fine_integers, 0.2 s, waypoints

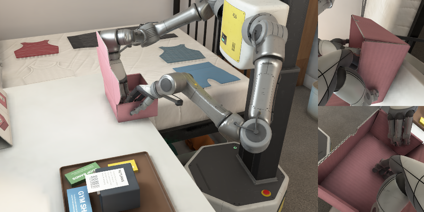R 608 -29 817, -1 -37 -93, -13 92 -36, 104, tips 7 -25 126, 25 121 129, 5 126 126, -11 120 127. L 592 172 823, 68 3 -73, -6 100 -2, 15, tips 17 -39 132, 26 -73 135, 7 -70 134, -11 -67 131. Base. Camera 779 1400 1578, -20 -84 -51, -97 23 1
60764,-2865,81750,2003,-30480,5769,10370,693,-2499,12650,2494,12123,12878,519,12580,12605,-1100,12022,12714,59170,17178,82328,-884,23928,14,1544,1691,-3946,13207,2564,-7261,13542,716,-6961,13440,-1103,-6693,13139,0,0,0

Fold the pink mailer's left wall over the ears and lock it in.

60640,-3076,80997,2114,-30310,5975,10353,593,-2022,12805,2501,12146,12873,666,12417,12764,-1104,12023,12717,59254,17273,82575,-902,23889,15,45,1492,-6099,12303,2322,-5364,12938,598,-6077,13140,-1104,-6622,13131,-6,1,-1
